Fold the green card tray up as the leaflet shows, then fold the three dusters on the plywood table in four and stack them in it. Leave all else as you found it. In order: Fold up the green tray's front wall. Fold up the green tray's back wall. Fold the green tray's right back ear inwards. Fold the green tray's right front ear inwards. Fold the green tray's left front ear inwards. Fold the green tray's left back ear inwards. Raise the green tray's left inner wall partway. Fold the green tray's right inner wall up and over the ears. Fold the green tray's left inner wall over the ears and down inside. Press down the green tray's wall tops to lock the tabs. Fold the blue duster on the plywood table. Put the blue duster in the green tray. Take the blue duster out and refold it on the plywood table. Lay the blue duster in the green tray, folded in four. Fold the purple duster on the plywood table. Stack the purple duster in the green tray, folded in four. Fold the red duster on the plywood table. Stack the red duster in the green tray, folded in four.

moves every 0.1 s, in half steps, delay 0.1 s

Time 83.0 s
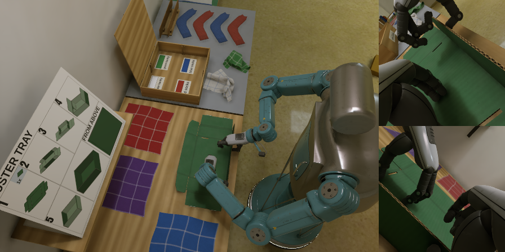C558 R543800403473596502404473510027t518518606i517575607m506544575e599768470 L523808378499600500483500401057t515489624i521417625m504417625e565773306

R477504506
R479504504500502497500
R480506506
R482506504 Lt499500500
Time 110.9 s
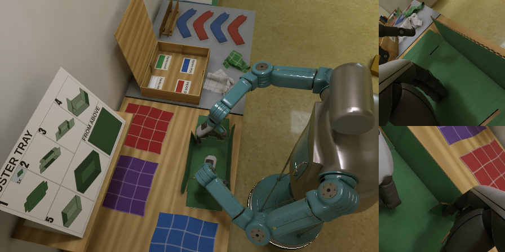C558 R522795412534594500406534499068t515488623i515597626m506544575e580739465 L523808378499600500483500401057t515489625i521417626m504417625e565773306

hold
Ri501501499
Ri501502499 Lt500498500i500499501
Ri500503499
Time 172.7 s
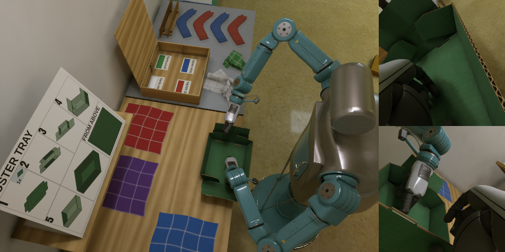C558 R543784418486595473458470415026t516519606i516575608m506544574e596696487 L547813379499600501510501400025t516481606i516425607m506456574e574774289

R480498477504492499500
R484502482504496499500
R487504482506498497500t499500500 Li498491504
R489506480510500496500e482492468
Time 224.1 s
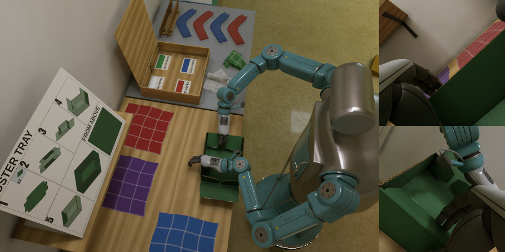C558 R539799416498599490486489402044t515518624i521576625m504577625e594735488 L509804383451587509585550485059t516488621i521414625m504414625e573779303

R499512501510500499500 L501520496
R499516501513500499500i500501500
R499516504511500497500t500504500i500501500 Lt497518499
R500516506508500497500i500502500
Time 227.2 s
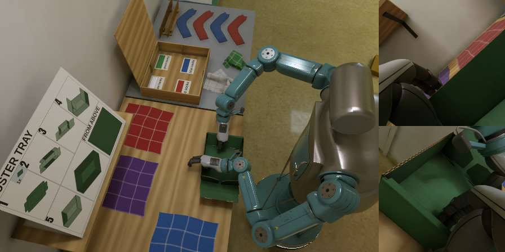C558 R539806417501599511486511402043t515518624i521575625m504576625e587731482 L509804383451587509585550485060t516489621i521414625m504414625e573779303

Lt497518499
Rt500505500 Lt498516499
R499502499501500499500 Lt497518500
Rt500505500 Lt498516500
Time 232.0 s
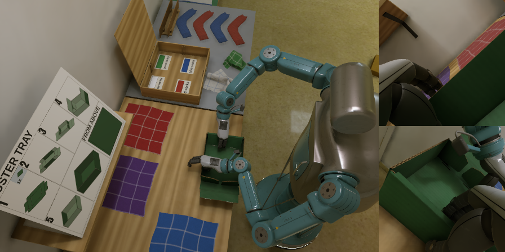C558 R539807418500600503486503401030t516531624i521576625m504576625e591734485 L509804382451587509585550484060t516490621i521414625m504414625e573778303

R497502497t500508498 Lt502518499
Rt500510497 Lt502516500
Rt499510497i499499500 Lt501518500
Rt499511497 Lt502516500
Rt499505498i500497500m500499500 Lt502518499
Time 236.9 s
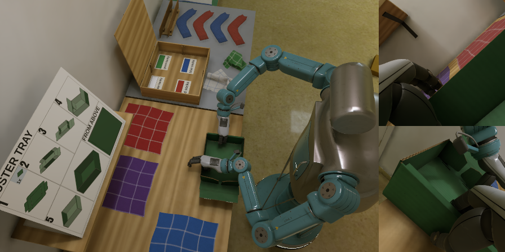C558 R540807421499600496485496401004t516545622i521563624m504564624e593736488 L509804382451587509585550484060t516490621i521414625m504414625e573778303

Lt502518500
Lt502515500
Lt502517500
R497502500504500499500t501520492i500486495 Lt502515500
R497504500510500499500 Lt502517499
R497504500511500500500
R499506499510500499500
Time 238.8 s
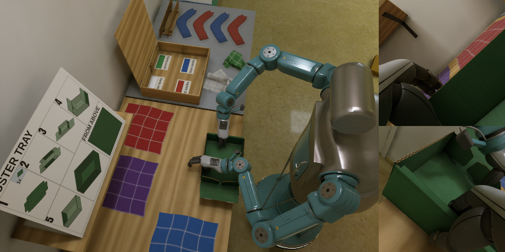C558 R540807420501600508485508401004t516544623i522563624m505563623e590732485 L509804382451587509585550484061t516490620i521414625m504414625e573778303

L503458500499508496500t501513499
L499430499499512496500t499501501e472470483
L501418499499516496500t498491504e465462479
L501426499499520496500t498489504
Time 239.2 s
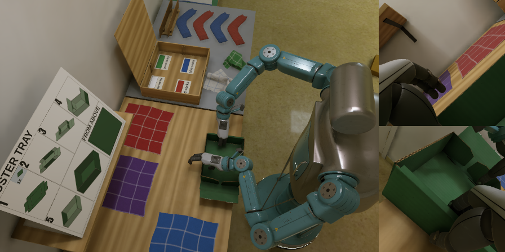C558 R540807420501600508486508401004t517544623i522563624m505563623e590732485 L510796382454588510586547479081t518507620i521411625m504411625e570775300

L503446494499522496500t499490502
L506466483499526496500t499495501
L508478469500532497500
L513484453500534497500
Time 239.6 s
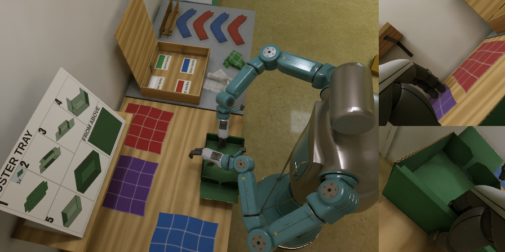C558 R540807420501600508486508401004t517544623i522563624m505563623e590732485 L512783381459590517582545465069t516496624i521411625m504411625e565768293

L517486441500534497500
L520488432500534497500
L521490425500534497500
L522492424500534497500
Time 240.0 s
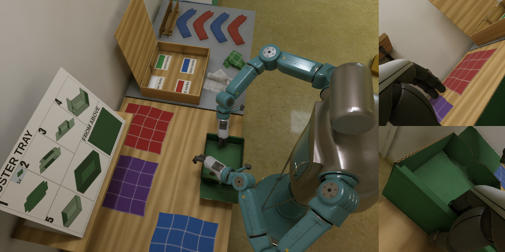C558 R540807420501600508486508401004t517544623i522563624m505563623e590732485 L515780369465590526572543445069t515496624i521411625m504411625e570756274

L521494425500534497500
L517498435499532496500
L513500442499530496500
L511502452500528497500
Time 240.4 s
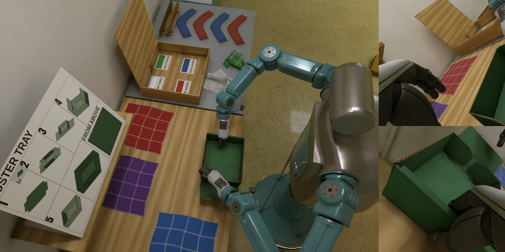C558 R540807420501600508486508401004t517544623i522563624m505563623e590732485 L520778356472591532559542431069t515496624i521411625m504411625e580738257

L507502459503522500500
L504504465503520500500
L504506462501522499500
L507506459503526500500
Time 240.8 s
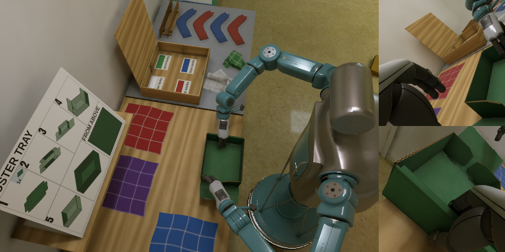C558 R540807420501600508486508401004t517544623i522563624m505563623e590732485 L522778345480591537544542421069t515496624i521411625m504411625e585729253

L510506456504528501500
L510508453504532501500
L510512450506534500500
L508514452506534500500
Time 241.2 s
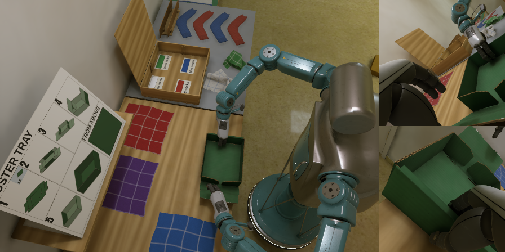C558 R540807420501600508486508401004t517544623i522563624m505563623e590732485 L525780336487590542527544414069t515496624i521411625m504411625e588728251

L507516456506534500500
L504518462504534501500
L504522467503534500500
L503524477503534500500
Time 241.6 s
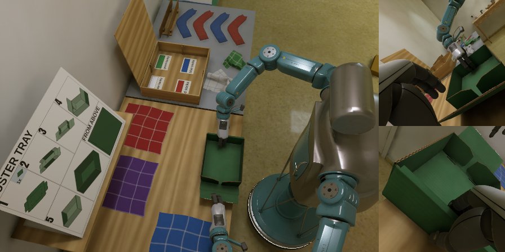C558 R540807420501600508486508401004t517544623i522563624m505563623e590732485 L526782327497588548508548412069t515496624i521411625m504411625e586731253

L500528489503530500500
L499536496503518500500
L499546499504506499500
L499556501
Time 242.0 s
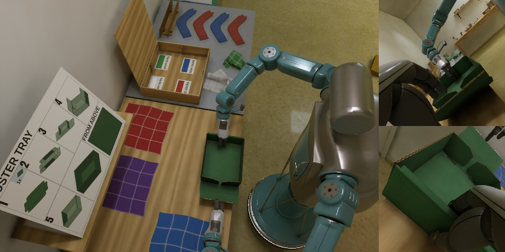C558 R540807420501600508485508401004t517544623i522563624m505563623e590732485 L527787323507586550488550414069t515496624i521411625m504411625e580738257

L500560503503500500500e487526516
L500540503
L499516501500500500500
hold
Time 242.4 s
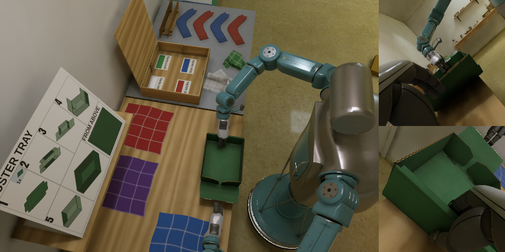C558 R540807420501600508486508401004t517544623i522563624m505563623e590732485 L528799324508585552487553416069t515496624i521411625m504411625e578743260

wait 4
L497500500
hold
hold
hold
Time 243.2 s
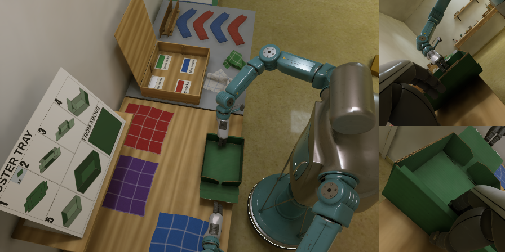C558 R540807420501600508486508401004t517544623i522563624m505563623e590732485 L527799324508585552488552416069t515496624i521411625m504411625e578744260

L500502506
L501502513
L501492521
L503480528
L503472531
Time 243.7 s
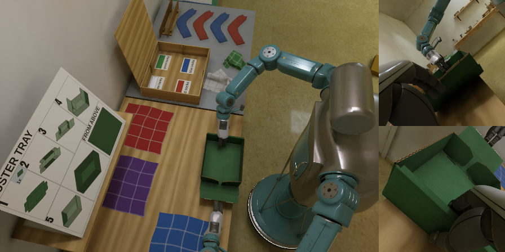C558 R540807420501600508486508401004t517544623i522563624m505563623e590732485 L528798326508585552488553416069t515496624i521411625m504411625e578744260

L503474534
L504476535
L504478538
L504480541
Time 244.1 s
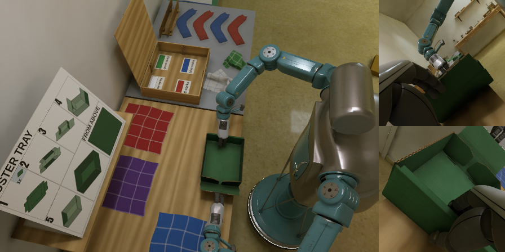C558 R540807420501600508486508401004t517544623i522563624m505563623e590732485 L529792333508585552488553416069t515496624i521411625m504411625e578742260

L504482541
L504484541
Ri499485494m499495499 L504488541
L504490544
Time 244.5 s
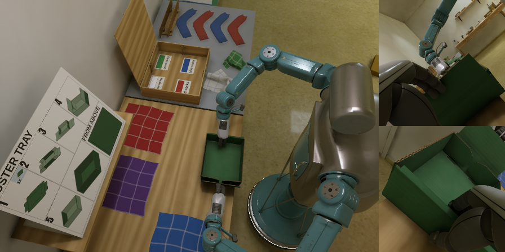C558 R540807420501600508485508401004t517544623i522563624m505563623e590732485 L530788341508585552488553416070t515496624i521411625m504411625e577742261

L504492544
L504494544e486502511
L504496541e486500511
L506498537
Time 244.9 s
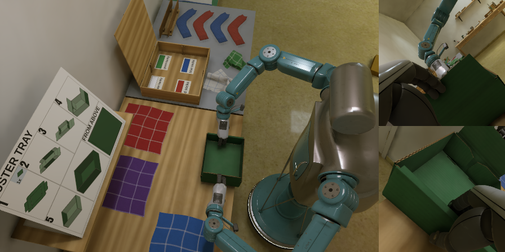C558 R540807420501600508486508401004t516544623i521563624m504563624e590732485 L531786350508585552488552416069t515496624i521411625m504411625e574743263

L503500531
L503504528i500499500
L503506525497500500500i500498500
L501508524494500500500
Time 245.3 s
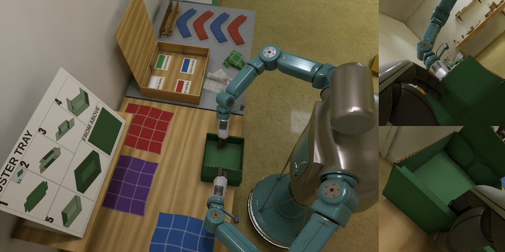C558 R540807420501600508486508401004t516544623i521563624m504563624e590732484 L532786357508585552487553416068t515496624i521413626m504411625e572744265

L501510524494500500500i500496500
L501512524496500501500
L501514521496500501500
L503518517494500500500i500496499
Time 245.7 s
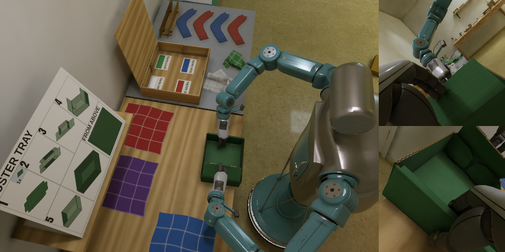C558 R540807420501600508486508401004t516544623i521563624m504563624e590732484 L533788362508587549487550414069t515496624i521412626m504411625e570745267

L503518514494500500500
L500518511494500500500
L500516508493500501500i500501500
L501516507493500501500i500502501
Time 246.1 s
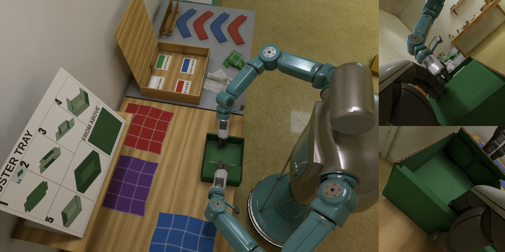C558 R540807420501600508486508401004t516544623i521563624m504563624e590732484 L533791365508588546487547413071t515496624i521409625m504411625e569747269

L500512506493500501500
L500508503494500500500
Li500501500
hold
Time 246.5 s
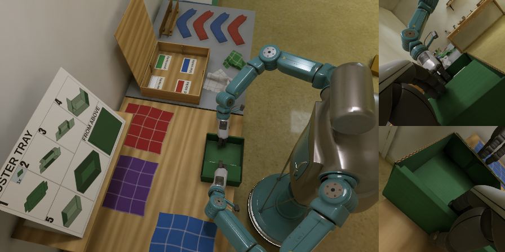C558 R540807420501600508486508401004t516544623i521563624m504563624e590732484 L534793366507590542487543411070t515496624i521410626m504411625e568747270

Lm501500500
hold
L499504501497500500500t500495500i500505500m500506500
L497506506493500501500t500489500i500510500m500511500
L497508508490500501500t500489500i500511500m500512500
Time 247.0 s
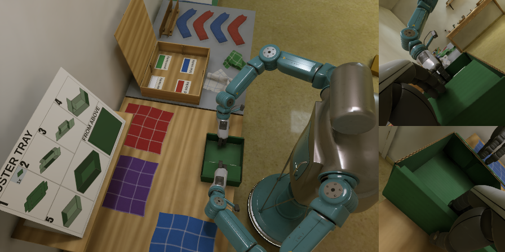C558 R540807420501600508486508401004t516544623i521563624m504563624e590732484 L534793366507591542487542410069t515495624i521412626m504410625e567746270

L499508507487500501500t500489500i500511500m500512500
L500512506484500501500t500490500m500512500
L499512507484500501500i500506500m500507500e482488513
L500514508483500503500t500503500i500504500m500505500e480486514
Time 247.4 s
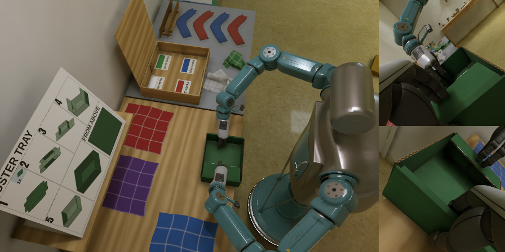C558 R540807420501600508486508401004t516544623i521563624m504563624e590732484 L534795367505594534486534407043t515482625i521425626m504423625e565745272

L501516507482500501500t500497499i500504499m500502499e482490516
L500518506480500503500t501486497i500509498m500505499e480490517
L499520504479500501500t502479495i499512497m500505498e480490520
L500522506479500501500t501487497i500508498m500503499e482492521
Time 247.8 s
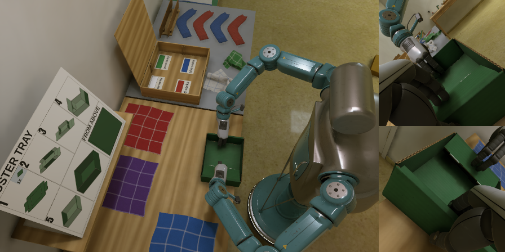C558 R540807420501600508486508401004t516544623i521563624m504563624e590732485 L534798368504598521486522403036t515480624i521430625m504427625e561743275

L500528506480500503500t500492499i500505499m500501500e482496521
L501532507483502503500t500492499
R499510501501500499500 L501532504484502501500t501491499
L501528501484500501500t501486497i500505499m500504499
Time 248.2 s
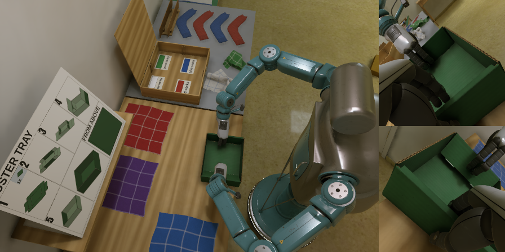C558 R540807420501600508486508401004t516544623i521563624m504563624e590732485 L534802368501600507486507401030t515477623i521435624m504430624e558741279

L500524500484500501500t501485497i500506499
L500518503489500500500t501488498
Lt501493499i500501500m500500501
Lt500496500i500498501m500498501
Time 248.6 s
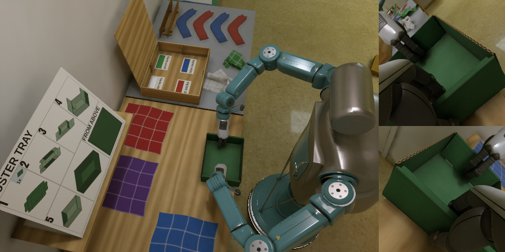C558 R540807420501600508486508401004t516544623i521563624m504563624e589732484 L533805367500600497486497401023t515474623i521438623m504433623e556741282

L501508501500502500500t500498500i500496501
Lt500499500i500496501m500498500
R500510503 Lt500499500
Lt500501501m500498501
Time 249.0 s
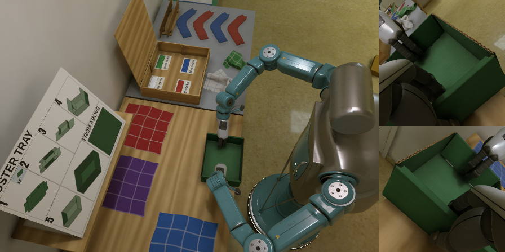C558 R540807420501600508486508401004t516544623i521563624m504563624e589732484 L534806367500600496485496401028t515475624i521434624m504431624e555741282

Li500500501
L499504501t500499500i500501500
L499504499t501489498i499507499m500503499
L499504499497500500500t502479494i499514496m500507498
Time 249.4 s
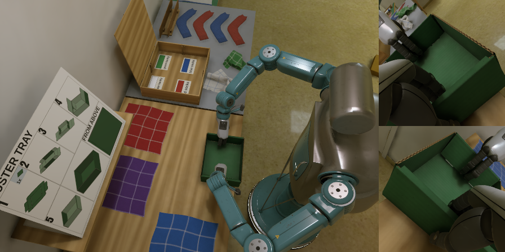C558 R540807420501600508486508401004t516544623i521563624m504563624e589732485 L534806367500600496485496401031t515477625i521432625m504429625e555741283

L500504497t503474491i499517494m500509497
L499502499501500501500
L499500499503500500500t503475491i499518494m500507498
L499500499504500499500
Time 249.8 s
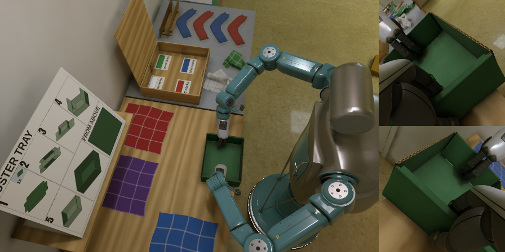C558 R539807420501600508486508401004t516544623i521563624m504563624e589732485 L534807366500600495485495401021t515472623i521436624m504435624e556741282

L497500497t503476492
L499502496503500500500
L499502496503500500500
L497502497504500499500t503476492i500518494m501507498
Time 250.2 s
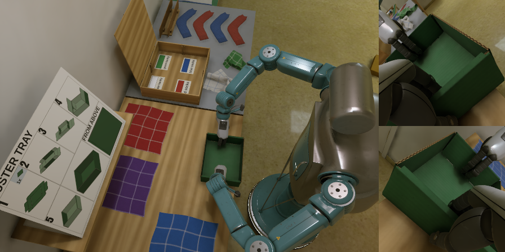C558 R539807420501600508485508401004t516544623i521563624m504563624e589732485 L533807366500600498485498401017t515469623i520438624m504437624e556741281

L499502499506500500500
L499500499506500500500i500517494m500507498
L499500499506500500500
L499500499504500499500t503478492i500516494m500505499
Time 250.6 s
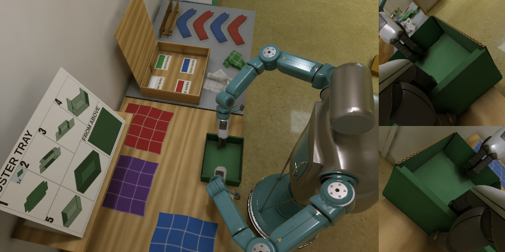C558 R539807420501600508485508401004t516544623i521563624m504563624e589732485 L533807365501600501485501401009t515465623i520442624m504441623e558742280

L501500501504500499500m500503499
Lt502479492m500504499
Rt499521490i499486495m501495498 Lt502478491i498515494m500505498
L501502501
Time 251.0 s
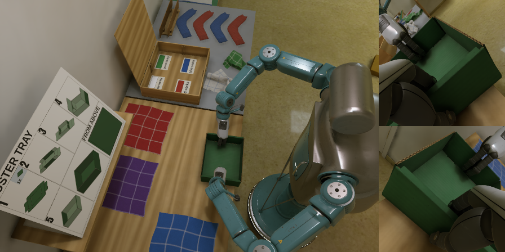C558 R539807421501600508485508401004t516544623i521562624m504563624e589732485 L533807364501600504485504401004t515463623i522445624m504443623e558742279

Lm501505498
L499502501
hold
hold
L500504503496500501500
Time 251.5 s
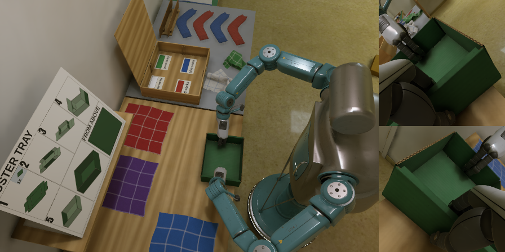C558 R539807421501600508485508401004t516544623i521563624m504563624e589732485 L533807364501600504485504401004t515463623i519445624m505444623e559742278

L499506504490500501500
L499508504490500501500
L500510503490500501500
L500512503490500501500
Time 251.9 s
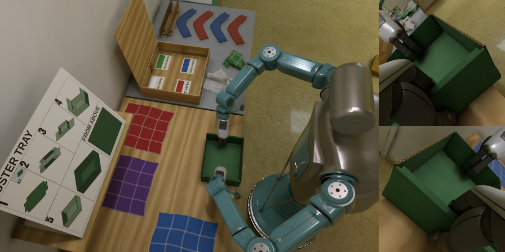C558 R539807421501600508485508401004t516544623i521563624m504563624e589732485 L533807365500600498485498401004t515463623i519445624m505444623e557742280

L500514503489500500500m500506497
L499516501489500500500
L499518501490500501500
hold
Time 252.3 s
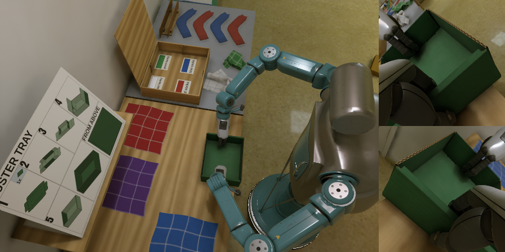C558 R539807421501600508485508401004t515544623i521563624m504563624e589732484 L533807365499600491486491401003t515464623i519446624m504445622e556741282

L500518500t503476490m500503499
hold
hold
hold
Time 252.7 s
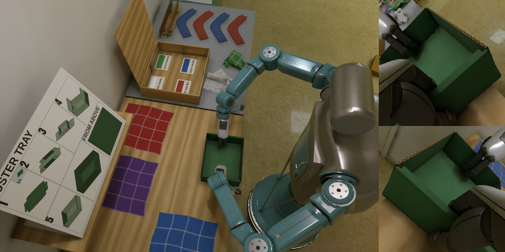C558 R539807421501600508485508401004t515544623i521563624m504563624e589732484 L533807365498600490486490402004t515464623i519446624m504445622e555741283

R500504500 L499510499
R501500501 L499502499499502499500
R501496504 L499500504
R500494508t501521490 L496498510
R499494516500502500500 L494496517
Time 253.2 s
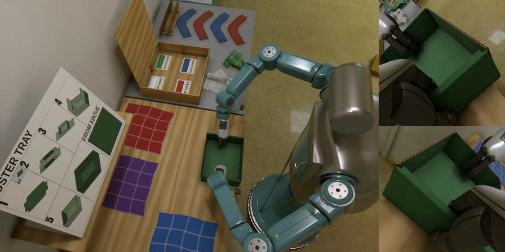C558 R539807421501600508485508401004t515544623i521563624m504564624e590732485 L533807365499599490485490402004t515464623i519445624m504444623e555741283

R499494524 L494494525500502500500
R497496534500502500500 L490496535500504500500e482496535
R494498542500504500500 L487498544
R493500550500504500500 L487500552499504501500
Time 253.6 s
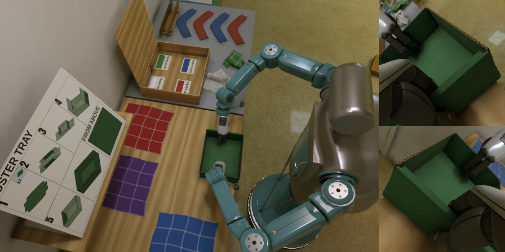C558 R539806425501600509484509402004t516544623i521563624m504563624e592731487 L532806369499599490484490402004t515464623i519445624m504444623e552740288

R494500554500504500500 L486500557499506501500
R494500557500504500500 L483500559500506500500
R493500558500506500500 L485500561500504500500
R493500558500506500500 L486500559500504500500
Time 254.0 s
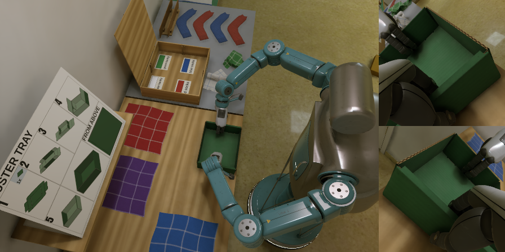C558 R538805437501600508481508402004t516544623i521563624m504563624e596731492 L529806382499599489480489403004t515464623i519445624m504444623e548742299

R496502555501504499500 L485500558500504500500
R494502551501504499500 L487502552501504501500
R496502544500504500500 L489502545500504503500
R496502535 L492504537499504501500
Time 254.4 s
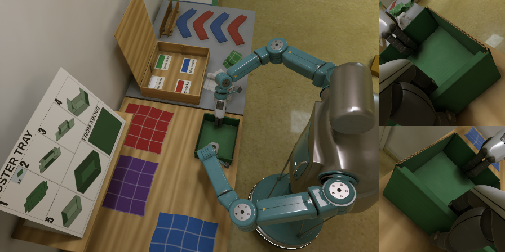C558 R537806449502600509477509403004t516544623i521563624m504564624e600732495 L526806394499599490477490403004t515464623i519445624m504444623e546743312

R497504528500502500500 L493504530
R499506518 L494506520
R499508510 L497508511
R499508504 L499508504
